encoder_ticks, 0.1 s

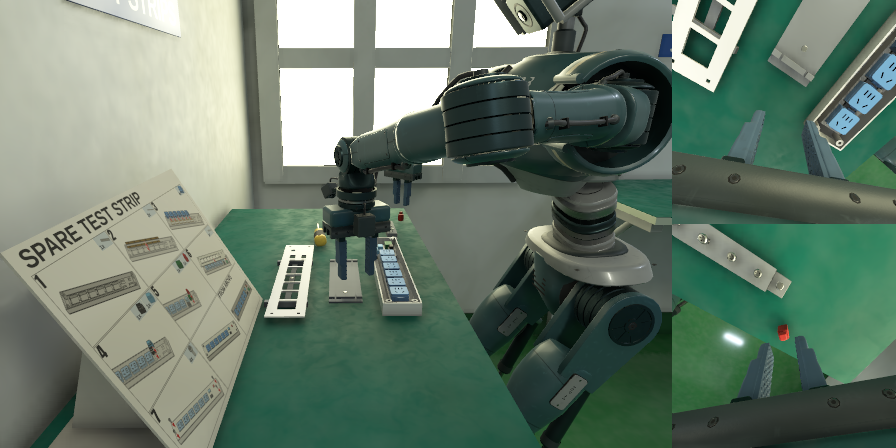R joints 91 107 -110 127 -102 75 -23, 254 -443 64, 0 0 -100, 70 -71 0, 26. L joints 93 41 -106 109 -93 76 0, 420 151 87, -1 0 -100, -93 -36 1, 43. Torso joints 387. Base. Camera 453 887 402, 0 -96 -30, -100 0 0
3080,3264,799,3491,889,2901,1784,26,3101,2511,845,3294,995,2912,2044,43,387,0,0,2048

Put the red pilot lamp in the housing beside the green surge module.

3079,3264,798,3490,888,2898,1784,26,3101,2511,845,3294,995,2912,2044,43,387,0,0,2048
